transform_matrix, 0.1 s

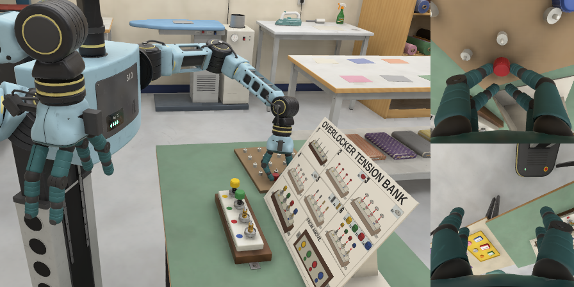R 260 -397 348, 0 0 -100, 0 100 0, 112, tips 19 -66 131, 19 66 131, -19 66 131, -19 -66 131. L 492 283 35, 2 -25 -97, 100 10 0, 21, tips 19 17 131, 19 -20 131, -19 -12 130, -19 13 130. Base. Camera 578 -807 660, -23 87 -44, 96 28 5
right matrix: -1.000 -0.001 -0.002 0.260 -0.001 1.000 0.001 -0.397 0.002 0.001 -1.000 0.348; gripper: 0.112; thumb: 0.019 -0.066 0.131; index: 0.019 0.066 0.131; middle: -0.019 0.066 0.131; ring: -0.019 -0.066 0.131
left matrix: -0.092 0.995 0.024 0.492 0.963 0.095 -0.253 0.283 -0.254 0.000 -0.967 0.035; gripper: 0.021; thumb: 0.019 0.017 0.131; index: 0.019 -0.020 0.131; middle: -0.019 -0.012 0.130; ring: -0.019 0.013 0.130
base: 0.000 0.000 0.000

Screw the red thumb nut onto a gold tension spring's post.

right matrix: -1.000 -0.001 -0.001 0.260 -0.001 1.000 0.002 -0.397 0.001 0.002 -1.000 0.348
left matrix: -0.122 0.992 0.030 0.479 0.957 0.125 -0.260 0.276 -0.262 -0.003 -0.965 0.054; gripper: 0.006; thumb: 0.019 0.014 0.130; index: 0.019 -0.013 0.129; ring: -0.019 0.013 0.129
